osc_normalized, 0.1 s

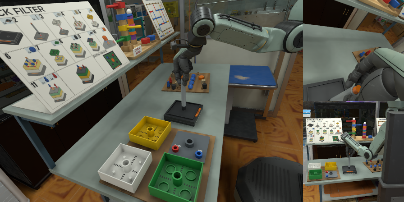R 579 285 185, -5 7 -100, 73 -67 -9, 13, tips 21 38 148, 32 69 150, 8 72 150, -13 51 68. Base. Camera 316 914 494, 50 -70 -50, -85 -52 -12

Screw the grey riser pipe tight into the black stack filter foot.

[0.002, -0.001, 0.002, -0.006, -0.005, 0.227, 0.72, -0.002, -0.012, 0.001, -0.003, 0.010, 0.000, 0.000, 0.011, -0.001, 0.000, 0.000, 0.000, 0.000, 0.000, 0.000]
